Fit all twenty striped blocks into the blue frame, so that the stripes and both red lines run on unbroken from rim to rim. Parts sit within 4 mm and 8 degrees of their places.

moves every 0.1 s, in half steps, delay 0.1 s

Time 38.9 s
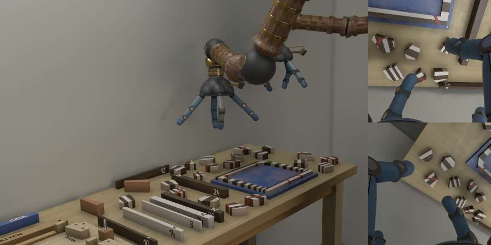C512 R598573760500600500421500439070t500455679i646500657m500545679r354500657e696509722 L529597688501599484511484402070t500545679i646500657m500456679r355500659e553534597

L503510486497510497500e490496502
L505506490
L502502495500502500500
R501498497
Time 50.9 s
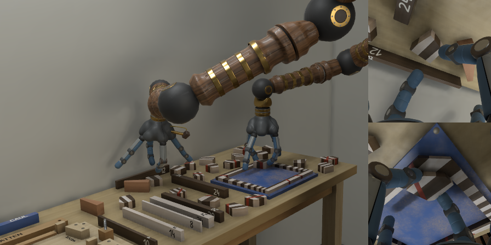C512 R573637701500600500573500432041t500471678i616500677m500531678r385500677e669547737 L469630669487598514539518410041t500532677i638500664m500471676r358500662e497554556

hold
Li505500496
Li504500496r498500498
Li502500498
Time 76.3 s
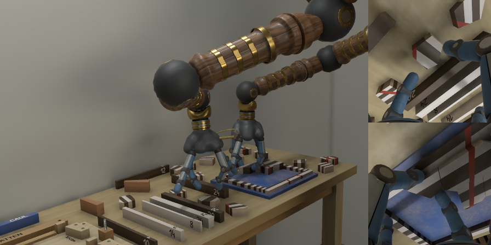C512 R556637687500600501580500440033t500474679i616500677m500527679r379500675e647543732 L515632614508598484574483435063t500541679i646500657m500459679r356500660e497537525

R504494499t500494500i505500497m500505500r496500497
R502490499t500489500i517500491m500511500r487500492
R503474501t500488500i517500490m500512500r481500487
R504458505t500491500i516500490r484500489e496474508
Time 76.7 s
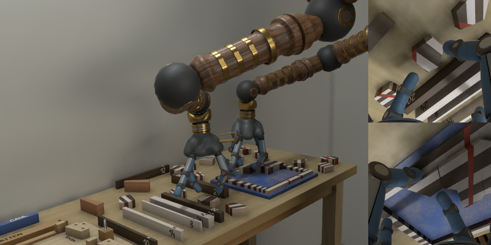C512 R556635687500600501580500440048t500466678i626500672m500533679r372500671e647541733 L515632614508598484574483434063t500541679i646500657m500459679r356500660e497537525

R512446527499510498500i514500490r487500490
R523444556499522496500i513500490r492500493
R534464586494538496500r495500495
R540486609492554495500r497500497
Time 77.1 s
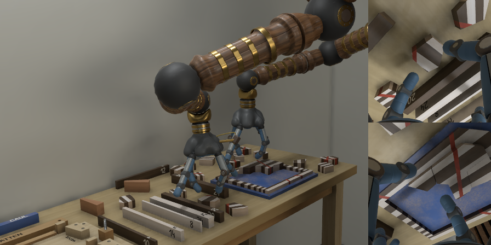C512 R559624695501600500573499431061t500460678i643500660m500540678r357500660e655536738 L515632614508598484574483434063t500541679i646500657m500459679r356500660e497536525

R542496621489566493500i504500497e567506520
R544498618489572493500e563508515
R543500616490572495500i503500497e564514511
R544502614490568497500i501500499e564516506
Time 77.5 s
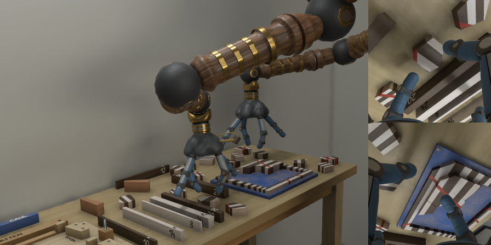C512 R567623718503600491536491407061t500459678i645500659m500540678r354500657e667538741 L515632614508598484574483434063t500541679i646500657m500459679r356500660e497537525

R543510610491558499500e552516502
R538522597494546500500e538516499
R524538559498526501500
R508542523500510500500
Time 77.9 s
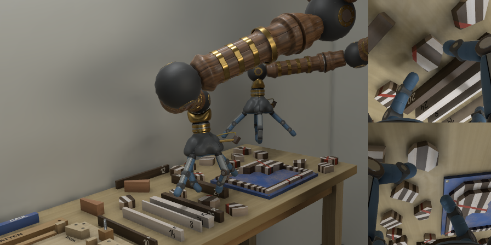C512 R576626742499599483491483402061t500459678i646500657m500540678r354500657e680541742 L515632614508598484574483434063t500541679i646500657m500459679r356500660e497536525

R503528503
hold
hold
R502498499
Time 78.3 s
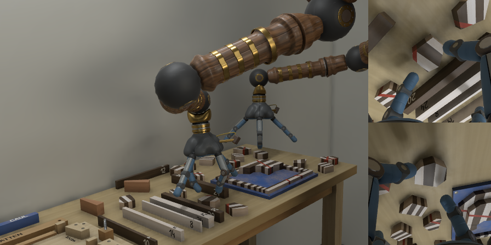C512 R577632745498598482486482403061t500459678i646500657m500540678r354500657e680545741 L515632614508598484574483434063t500541679i646500657m500459679r356500660e497536525

R502504499t500502500m500498500
R501524497501500502500t500504500m500496500
R503542497
R504530499t500504500m500496500
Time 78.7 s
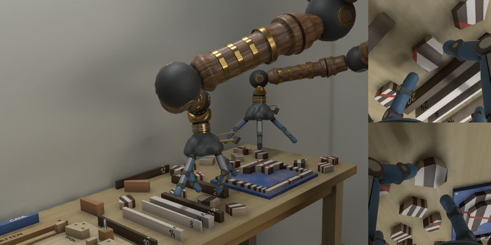C512 R577636745498599483487483402057t500462678i646500657m500538679r354500657e680547739 L515632614508598484574483434063t500541679i646500657m500459679r356500660e497537525

Rt500504500m500496500
R503498501t500504500m500496500
Rt500504500m500496500
Rt500504500m500496500
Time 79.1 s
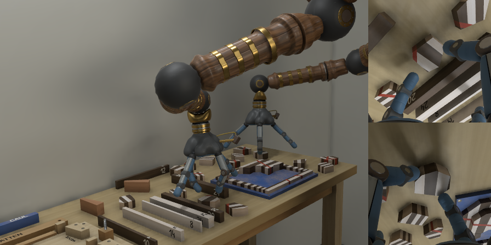C512 R577639745498599483487483402049t500466678i646500657m500534679r354500657e680548739 L515632614508598484574483434063t500541679i646500657m500459679r356500660e497536525

Rt500504500m500495500
Rt500499500
Rt500503499i499500501m500495498r501500501
R502498499t500509496i494500505m500488494r504500504
R502488499t500515493i493500506m500481490r507500506
R502456495502502499500t500515493i492500506m500479490r508500506e502476510
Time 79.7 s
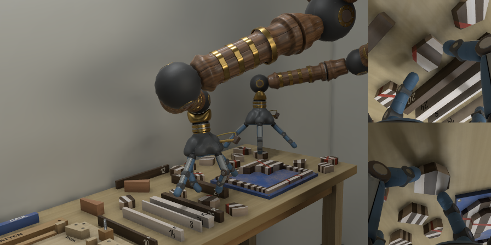C512 R577638745497598483487483402044t500469679i643500660m500532679r356500659e680548739 L515632614508598484574483434063t500541679i646500657m500459679r356500660e497537525

R501428487500512500500i492500506m499478489r508500506e509474512
R499434462500536500500i492500506r508500506e521516494
R497456439500560500500i492500505m498477488r508500505e523544483
R494476432498572501500i492500505r508500505e518544480
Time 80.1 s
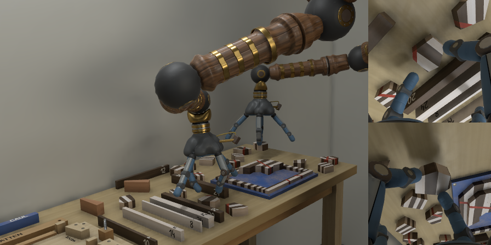C512 R576626739494599485468484407043t500470678i634500667m501533679r366500666e685549739 L515632614508598484574483434063t500541679i646500657m500459679r356500660e497537525

R493488434498576501500i492500505r508500505e514540480
R494498436498576501500i492500505r508500505
R493500441498576501500i491500505r508500505
R494500443498576501500i492500504r509500504
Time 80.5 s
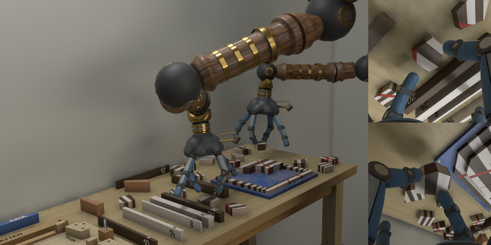C512 R574624725486599490422483440043t500470678i624500673m501533679r375500672e688559734 L515632614508598484574483434063t500541679i646500657m500459679r356500660e497537525

R495498446500572500500r508500504
R497498452500566500500i495500502e488536474
R496500455498566501500e486522484
R495500451498572501500e476530477
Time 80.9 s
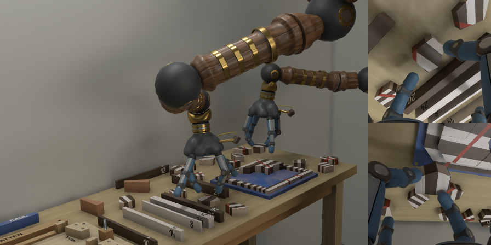C512 R572623716483598498403483483043t500470678i618500676m501533679r383500676e688566729 L515632614508598484574483434063t500541679i646500657m500459679r356500660e497536525

R494500444500578500500e466546461
R493500441500582500500e460554451
R492500439500586500500e451556443
R491498435500588500500e445554437
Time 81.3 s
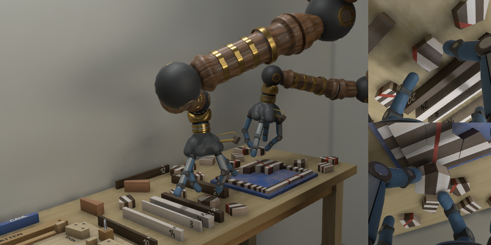C512 R571624704484598507410483541043t500470678i616500677m500533679r384500677e681576721 L515632614508598484574483434063t500541679i646500657m500459679r356500660e497537525

R491498431500590500500t500512495m498476488e438552431
R492500433500582500500e441544432
R494504436502568499500e448534440
R493504441503560501500e453512464
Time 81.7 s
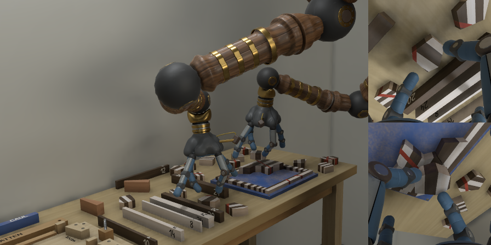C512 R568624688493599515461483590043t500470678i615500677m500532679r384500677e666589703 L515632614508598484574483434063t500541679i646500657m500459679r356500660e497537525

R493510447501548502500e461498487
R496518459500534500500e473498491
R498518473500520500500e484502491
Re494500496
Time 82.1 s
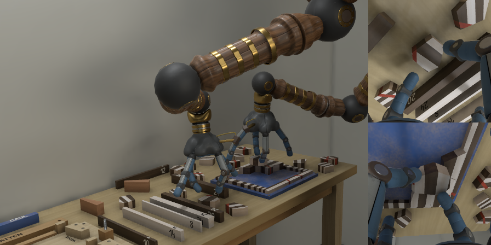C512 R567626678499598518491482598043t500470678i615500677m500532679r384500677e661589700 L515632614508598484574483434063t500541679i646500657m500459679r356500660e497537525

hold
hold
R502502499501502497500e487484517
R501504497505504496500e477470530
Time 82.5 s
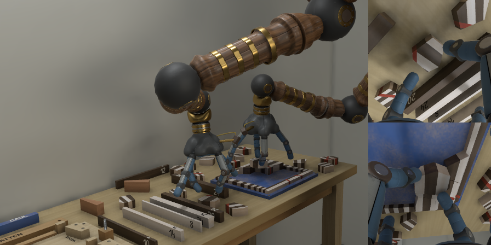C512 R566627677499598518494482598043t500470678i615500677m500532679r384500677e661589699 L515632614508598484574483434063t500541679i646500657m500459679r356500660e497536525

R500512500505502496500e482474526
R503522501e495486515
R504526500e500492513
R504524500e500490513
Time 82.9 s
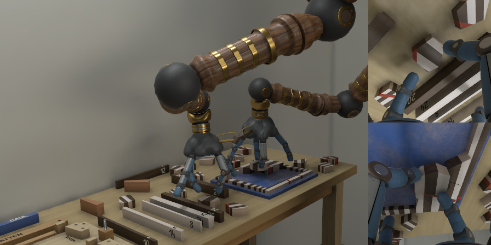C512 R566631677502598521495479598043t500470678i615500677m500532679r384500677e658585704 L515632614508598484574483434063t500541679i646500657m500459679r356500660e497537525

R503518503e499488515
R502508506e499486515
R504502505e500490511
hold
